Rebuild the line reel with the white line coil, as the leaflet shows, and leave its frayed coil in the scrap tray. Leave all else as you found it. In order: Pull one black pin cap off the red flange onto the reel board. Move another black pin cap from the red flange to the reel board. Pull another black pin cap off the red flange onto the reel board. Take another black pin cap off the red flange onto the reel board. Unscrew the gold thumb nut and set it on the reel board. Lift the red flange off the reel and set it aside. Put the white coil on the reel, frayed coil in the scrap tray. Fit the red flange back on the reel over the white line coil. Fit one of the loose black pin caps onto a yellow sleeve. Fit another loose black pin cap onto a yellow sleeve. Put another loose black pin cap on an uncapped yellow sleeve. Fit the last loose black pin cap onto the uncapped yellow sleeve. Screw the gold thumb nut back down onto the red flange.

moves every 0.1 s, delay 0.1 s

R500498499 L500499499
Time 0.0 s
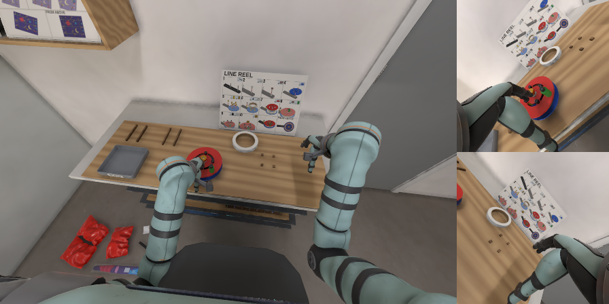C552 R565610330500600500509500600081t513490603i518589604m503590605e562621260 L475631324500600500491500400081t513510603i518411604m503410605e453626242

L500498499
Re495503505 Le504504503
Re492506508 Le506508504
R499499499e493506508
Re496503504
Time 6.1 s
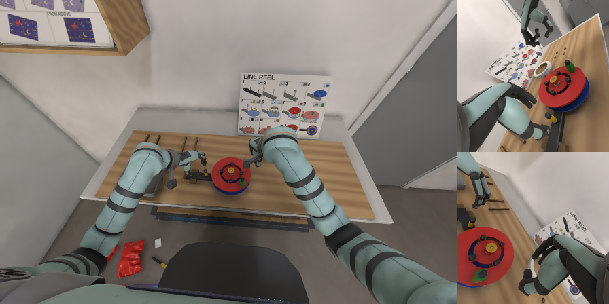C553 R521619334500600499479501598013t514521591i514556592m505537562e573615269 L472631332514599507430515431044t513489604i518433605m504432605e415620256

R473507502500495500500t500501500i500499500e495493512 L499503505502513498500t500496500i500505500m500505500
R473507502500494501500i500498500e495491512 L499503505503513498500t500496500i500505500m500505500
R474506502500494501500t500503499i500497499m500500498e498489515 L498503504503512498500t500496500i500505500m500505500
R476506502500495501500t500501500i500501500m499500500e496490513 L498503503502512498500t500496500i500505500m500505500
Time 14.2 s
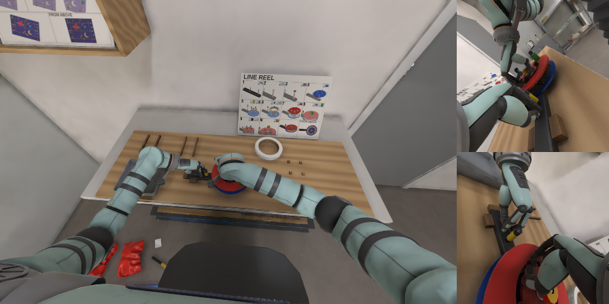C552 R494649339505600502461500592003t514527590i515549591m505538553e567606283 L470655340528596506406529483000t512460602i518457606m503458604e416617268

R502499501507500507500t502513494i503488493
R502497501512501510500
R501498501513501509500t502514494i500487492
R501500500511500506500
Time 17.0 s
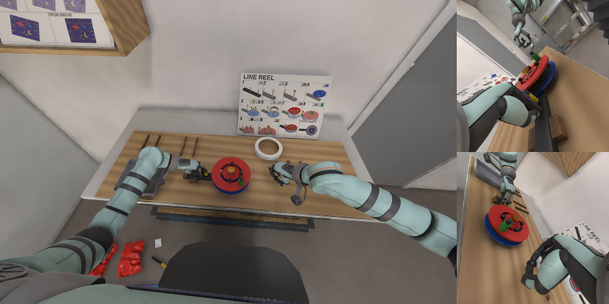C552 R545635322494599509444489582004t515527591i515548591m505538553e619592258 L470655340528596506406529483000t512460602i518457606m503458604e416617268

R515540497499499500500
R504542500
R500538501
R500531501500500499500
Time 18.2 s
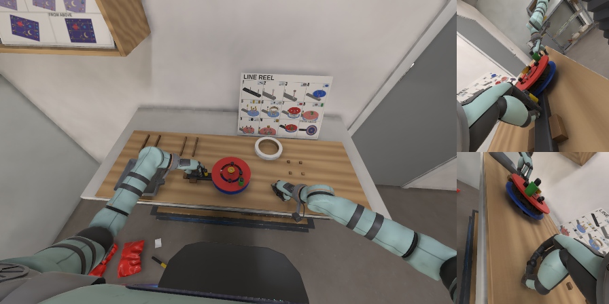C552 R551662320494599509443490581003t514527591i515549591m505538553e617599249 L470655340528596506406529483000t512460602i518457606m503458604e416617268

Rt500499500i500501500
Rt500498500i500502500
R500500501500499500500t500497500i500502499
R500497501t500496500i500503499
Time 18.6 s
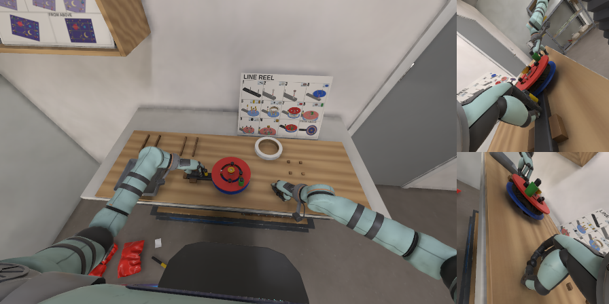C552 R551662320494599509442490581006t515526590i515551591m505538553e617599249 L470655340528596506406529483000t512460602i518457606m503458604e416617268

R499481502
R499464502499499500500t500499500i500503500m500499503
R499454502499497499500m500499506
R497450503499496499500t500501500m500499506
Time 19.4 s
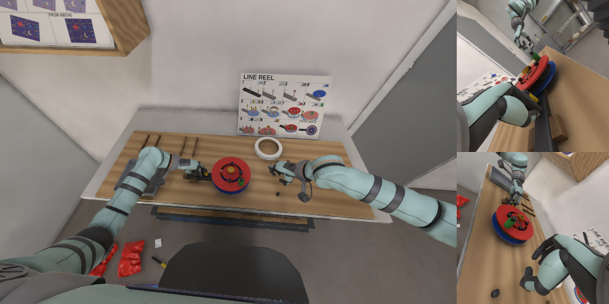C552 R543634325496600506433493574009t515524590i514555592m505536561e621586261 L470655340528596506406529483000t512460602i518457606m503458604e416617268

R454499530499494499500
R453500530499494499500
R454499529499494499500
R455500528499495500500
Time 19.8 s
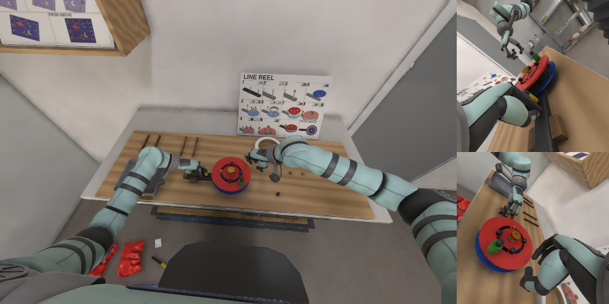C552 R523634337497600503426495567009t515524590i514555592m505536562e605589279 L470655340528596506406529483000t512460602i518457606m503458604e416617267

R458507527499495500500
R464514523500495499500
R478523514
R492528507
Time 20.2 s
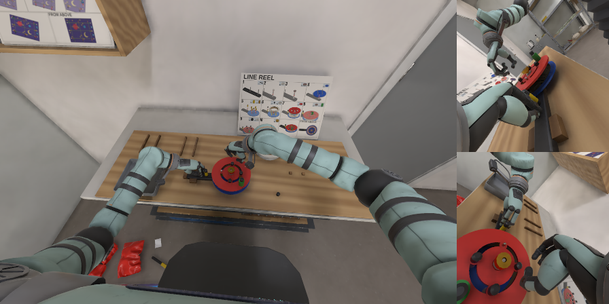C552 R506638347498600501421498561009t515524590i514555592m505536562e587589291 L470655340528596506406529483000t512460602i518457606m503458604e416617267

R499525503
R501520501500500500500
R501514502497500501500
R501509503495500501500
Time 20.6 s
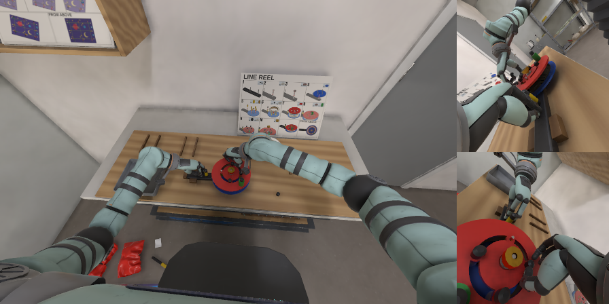C552 R505648348498600501421498561009t515524590i514555592m505536562e582593290 L470655340528596506406529483000t512460602i518457606m503458604e416617267

R501504503496500501500
hold
hold
R500502501
Rt500500501
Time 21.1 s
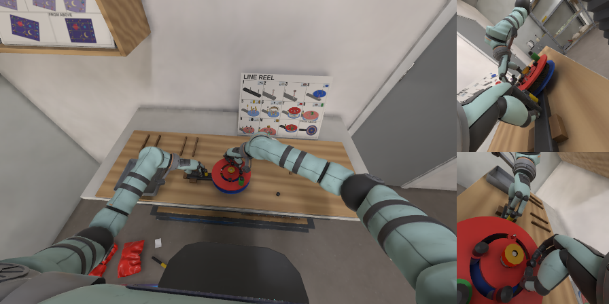C552 R505649349496600496421499561009t515524590i515555591m505536562e580593291 L470655340528596506406529483000t512460602i518457606m503458604e416617267

hold
hold
Rt500504501i500496501
R501502501500499500500t500504500
Ri500495500
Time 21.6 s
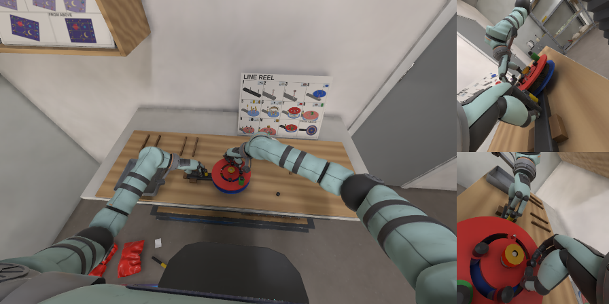C552 R505649349496600496421499561008t514525590i515554591m505536562e580593291 L470655340528596506406529483000t512460602i518457606m503458604e416617268

Rt500498500i501495500
Ri500499500
Rt500503498i501496498m500500499
Rt501510495i502492495m500500497
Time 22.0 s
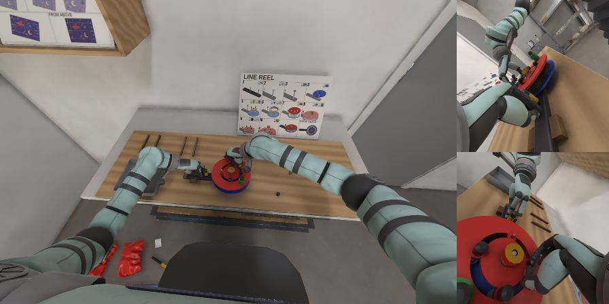C552 R505649349496600497420499561005t515525590i515550592m505536562e580593291 L470655340528596506406529483000t512460602i518457606m503458604e416617267

R500501500t501514494i502488493
Rm500500497
Rt501512495i500488494m500500497
R500501500t503509496i497491496
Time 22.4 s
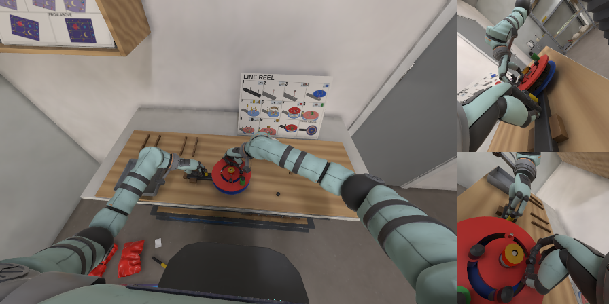C552 R505649349496600497421499561000t514529588i521547590m506537559e580593291 L470655340528596506406529483000t512460602i518457606m503458604e416617267

R500496499504500500500t504507497i496493497m500500497
R500491498508501501500t504505498i497494498
R500489499t504504498i497494497m500500498
R501488500t503504499i500495498m500500498
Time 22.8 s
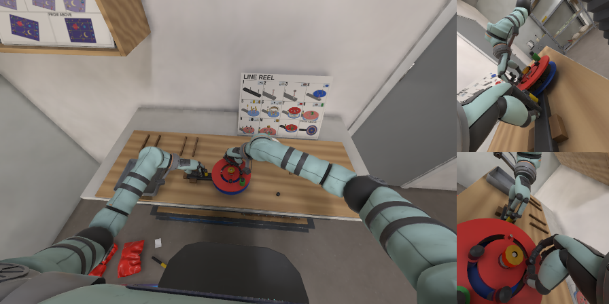C552 R505647348496600503421495561000t514529589i516548591m506537556e583594290 L470655340528596506406529484000t512460602i518457606m503458604e416617267

R500483501i501496499
R502477501500500501500t500502500i500498500m500501499
R514475498t500501500m500501500
R528478494500500501500m500500502
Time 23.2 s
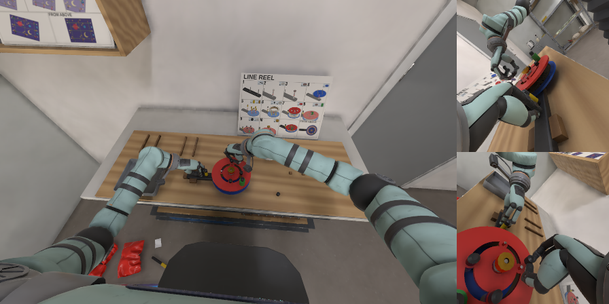C552 R506640348495600504421493561000t516529590i516547592m506537554e586591290 L470655340528596506406529483000t512460602i518457606m503458604e416617267

R540487490500499501500t500502499
R547496488500499501500t500504499i501496498
R550500487
R550501487500500501500i501495498m500501499
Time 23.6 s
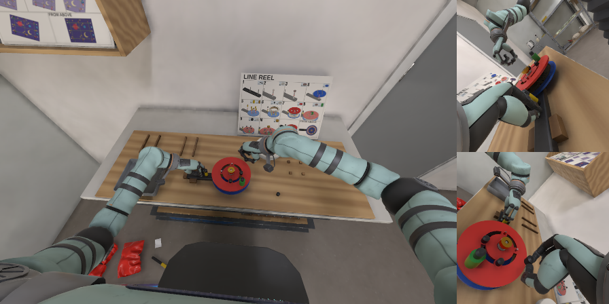C552 R522633343493600506421491561001t516529590i515547592m506537555e601587284 L470655340528596506406529483000t512460602i518457606m503458604e416617267

R550501488500499501500t500505498m500501498
R548504488
R539518490
R528533493500500500500m500500499
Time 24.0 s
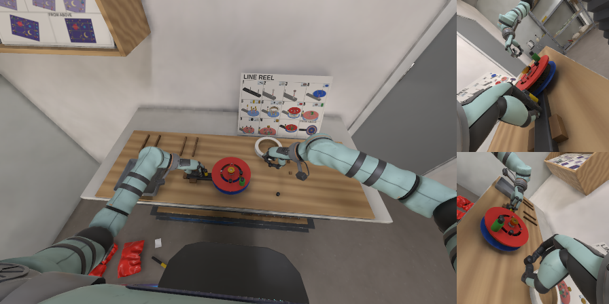C552 R543634337492599506421490560000t516529590i516547592m506538554e617582271 L470655340528596506406529483000t512460602i518457606m503458604e416617267

R515541498t500504499
R505542501t499502500i500497499
R500537501t499499501i500500501m500499509
R499526501500500500500t499503501i500499501
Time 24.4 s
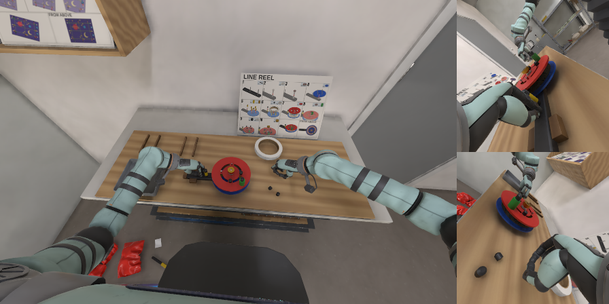C552 R551651335492599506420490560000t515533589i516543590m506538553e617588266 L470655340528596506406529483000t512460602i518457606m503458604e416617267

R499512501
Rt500504501
Rt500501499i500498499
Rt501502498i501496498m500500499
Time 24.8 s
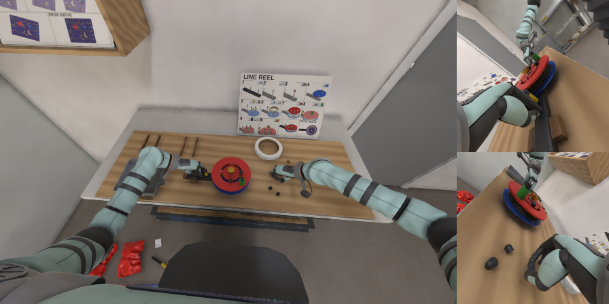C552 R551658335492599507420489560000t514534591i516544592m506537562e615592265 L470655340528596506406529483000t512460602i518457606m503458604e416617267

Rm500500497
Rt500502499
Rm500500497
Rt500502499
hold
R498497500501503497500t500499500i499500499
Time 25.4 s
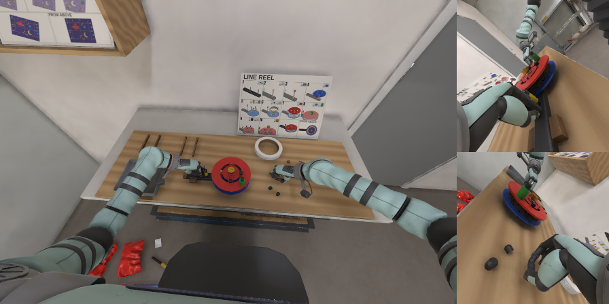C552 R551658335492599507420489560000t515534590i517543592m506537558e615592265 L470655340528596506406529483000t512460602i518457606m503458604e416617267

R496492497504507492500t499491501i498510501m500500502
R493492494507511486500t499484501i497520500
R491496493509515483500t499483500i497521500
R490498492511518481500t499487500i498513499m499500503
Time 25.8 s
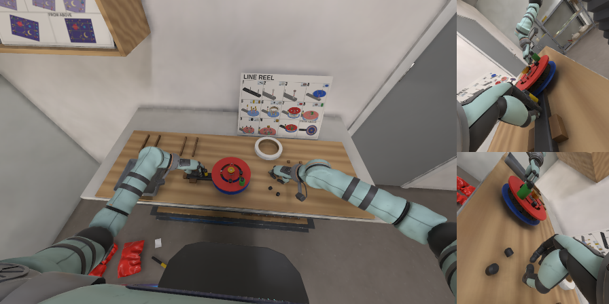C552 R550655333505599513426495567005t514526591i515551592m506537559e614595262 L470655340528596506406529483000t512460602i518457606m503458604e416617267

R489500491512518480500t500494499
R489501491512518480500i500501500m500500502
R490502493511518480500
R492504495509515483500
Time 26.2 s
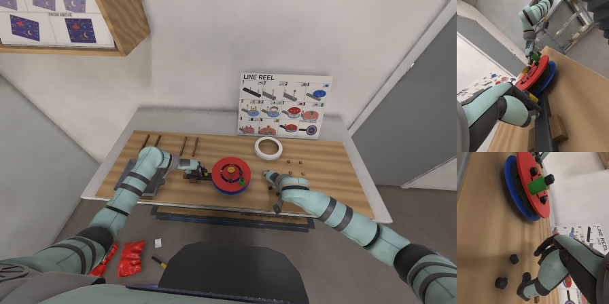C552 R547655329537590523446500584023t513514590i513564591m505537562e601610255 L470655340528596506406529483000t512460602i518457606m503458604e416617268

R494507497506510488500
R496507499503505493500
R498504500501502497500
hold
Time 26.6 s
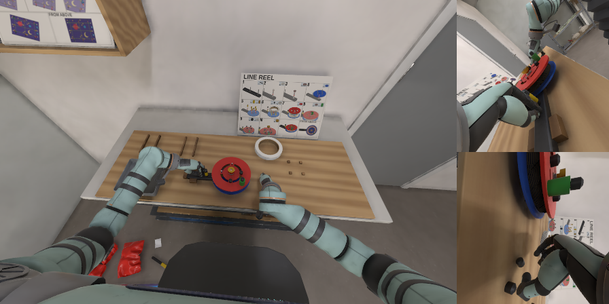C552 R545657328556579524461500592024t514514590i513564592m505537562e589618252 L470655340528596506406529483000t512460602i518457606m503458604e416617268

hold
R500500501
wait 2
R500505501t500503500i500496500
R500509501t500504500i500495500
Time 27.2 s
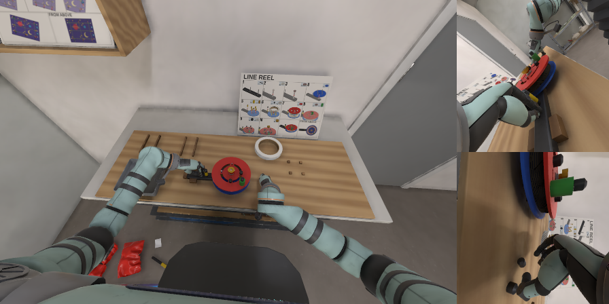C552 R545657327557579524461500592024t514514590i513564592m505537562e589618252 L470655340528596506406529483000t512460602i518457606m503458604e416617268

R500509501i501495500
R500507501t500503500i501495500
R500505501i500495500
R500503502t500503500i500495500
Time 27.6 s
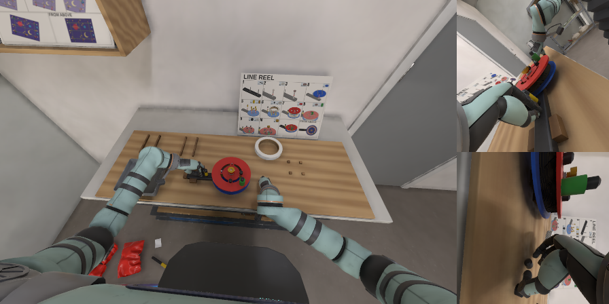C552 R545661327557579524461500592017t514518590i514559592m505537562e588619251 L470655340528596506406529483000t512460602i518457606m503458604e416617268

R500502502t501503500i501495500
Rt501503500i501495500
Rt501503500i501495500
Rt500503500i500495500
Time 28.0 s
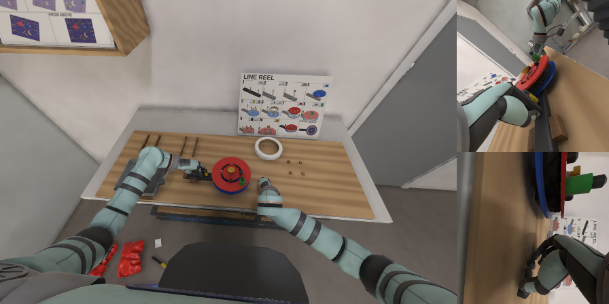C552 R545662327557579524461500592011t514522590i515553592m505537562e588619251 L470655340528596506406529483000t512460602i518457606m503458604e416617268

Rt500504500i500495500
Rt500504500i501495500
Rt500499500i500498499
Rt500501499i501497498
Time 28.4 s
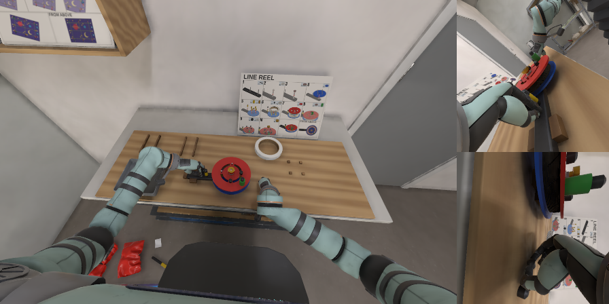C552 R545661327557579524461500592005t515525591i515549593m505537562e588619251 L470655340528596506406529483000t512460602i518457606m503458604e416617268

Rt500503498i501495497m500500498
R500500501t500505498m500500497
Rt500502499i500497499
R500499502499500501500t500502500m500500497
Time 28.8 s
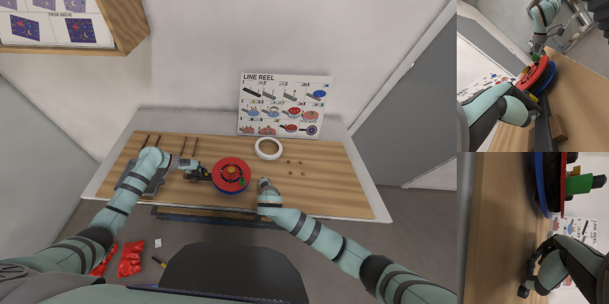C552 R545662327557579524461500592004t515526590i516547591m506537560e588619251 L470655340528596506406529483000t512460602i518457606m503458604e416617268

R501493503496498505500
R503487505493496509500m500500497
R505490506489495515500
R505495506485493520500
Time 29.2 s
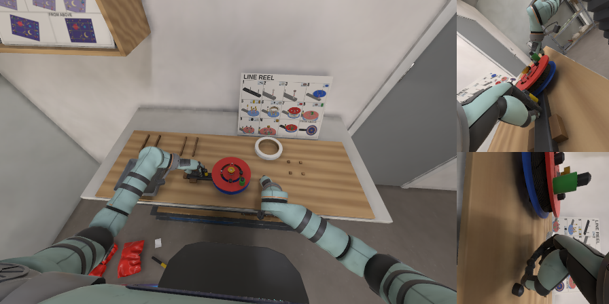C552 R546659328550584521458502591004t515526590i515548592m506537557e592617252 L470655340528596506406529483000t512460602i518457606m503458604e416617268

R505497507483492521500t501503499i501497499
R506498508483492522500t501504498i501496498m500501499e527475516
R506498509483492523500i501495498m500501498
R506499509483492523500t500505498
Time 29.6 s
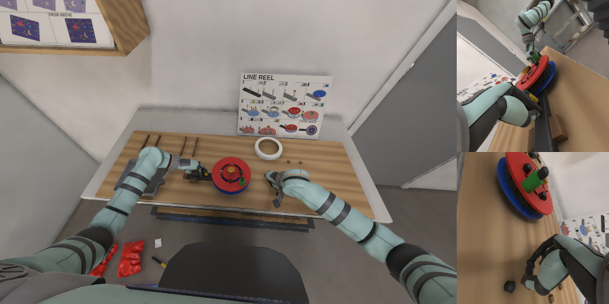C552 R547658329520598503446508584004t515526590i516548592m506537556e603609257 L470655340528596506406529483000t512460602i518457606m503458604e416617267

R507500509483493522500t500505498i501495497m500500498
R507501510483493522500t500506498i501494497
R507502509483492522500t501507498i501493497e493497515
R506502508483493522500
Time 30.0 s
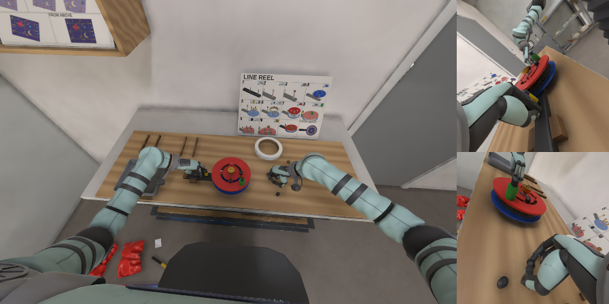C552 R548658331488597478434508575004t515526590i516547592m506538554e608600265 L470655340528596506406529483000t512460602i518457606m503458604e416617267

R504503508484493523500
R503504507485493521500
R501507505491496513500
R500510503496499505500
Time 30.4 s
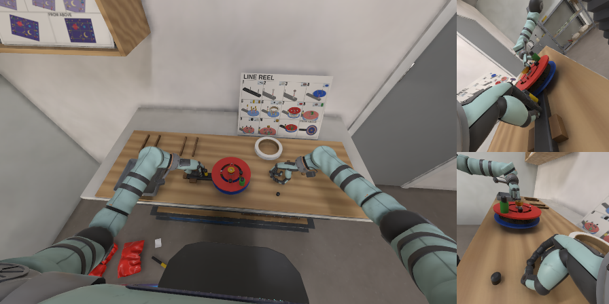C552 R550659333462580454424501565003t515526590i516547592m506537553e598601274 L470655340528596506406529483000t512460602i518457606m503458604e416617267

R500507502
R500502501500500499500
Rt501506498i501494497
Rt501504498i501496498
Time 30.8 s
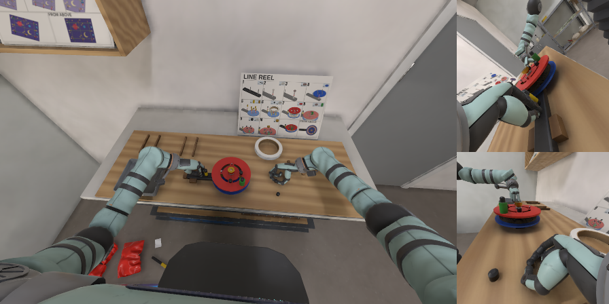C552 R550662334458577451423500564003t515526591i516547592m506537553e594602276 L470655340528596506406529483000t512460602i518457606m503458604e416617267

Rt500502499i500498499
R500500501500499500500t500501500i500499500
Rt499500500i500501500
Rt500499500
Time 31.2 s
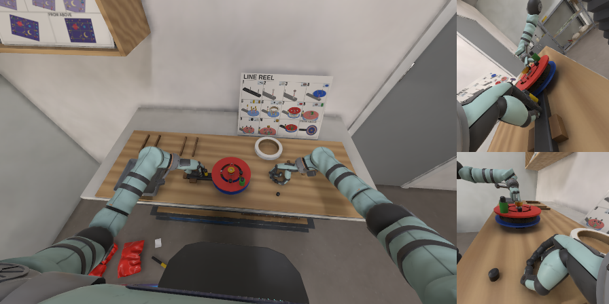C552 R550662334459577451423500564004t515526591i515548593m506537553e594602276 L470655340528596506406529483000t512460602i518457606m503458604e416617267

Rt500498499i500502499
R499499502499499500500t500497499i500502499
R499497502500499499500t500495500i499506499m500500501
R499483501502502498500t500498501m500499505
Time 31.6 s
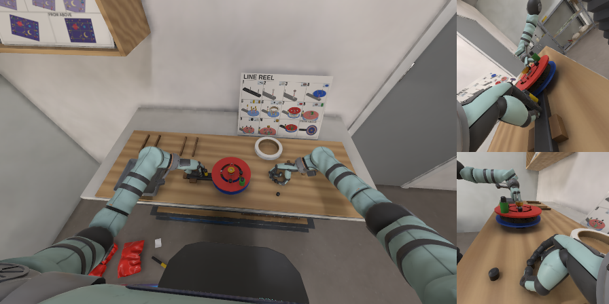C552 R550662334459577450422500563007t515524590i515550592m506537553e594601277 L470655340528596506406529483000t512460602i518457606m503458604e416617267

R500467501504504496500t500501501m500500505
R500457500507504493500t500503500m500500505
R497452499510505491500m500500505
R486455500512506488500
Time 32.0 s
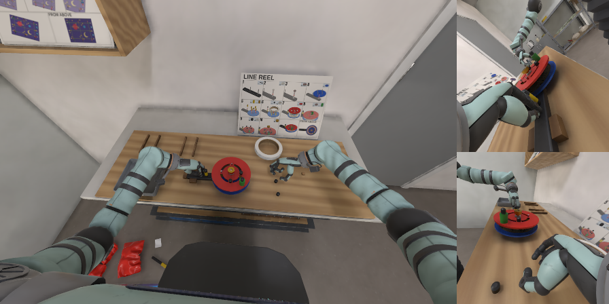C552 R550649334463583458425501566011t515523591i515555592m506537558e604598271 L470655340528596506406529483000t512460602i518457606m504458604e416617267

R474463502514506486500
R461478503513506487500
R452491504512506489500
R448498505512505489500e472512518
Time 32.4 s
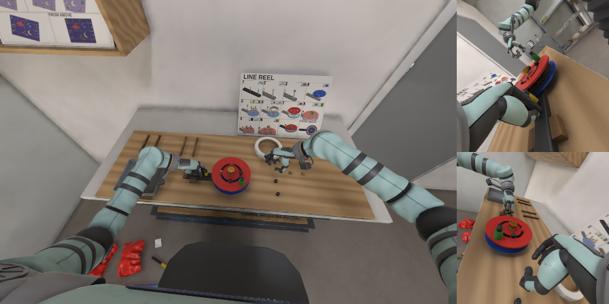C552 R540634335479595479432501573009t515524590i514555592m506537562e611591272 L470655340528596506406529483000t512460602i518457606m503458604e416617268

R449501505512505489500e464517518
R456508505511505490500
R465517504509504492500
R480524503506502495500
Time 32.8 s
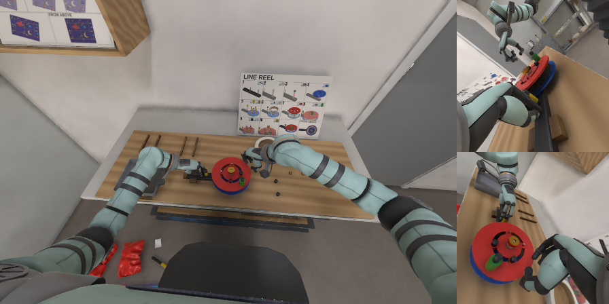C552 R519635337494600497438498578009t515524590i514555592m506537562e597597279 L470655340528596506406529483000t512460602i518457606m503458604e416617267

R493527502
R499524501
R501518501
R501513501500500503500
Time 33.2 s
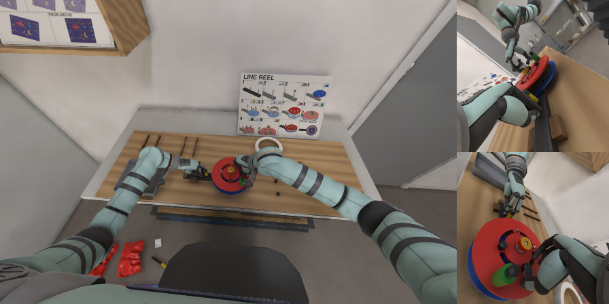C552 R513646337498600503439497579009t515524590i514555592m506537562e590603278 L470655340528596506406529483000t512460602i518457606m503458604e416617267

R502509501500500505500
R502504502500501504500
hold
hold
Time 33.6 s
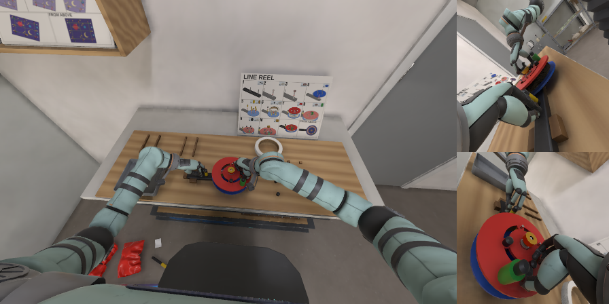C552 R514649337493600503440493580009t515524590i515555591m506537562e591604275 L470655340528596506406529483000t512460602i518457606m503458604e416617268

hold
Ri500500501
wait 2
R500500502499500497500t499499501
R500498502499500494500
R500496502
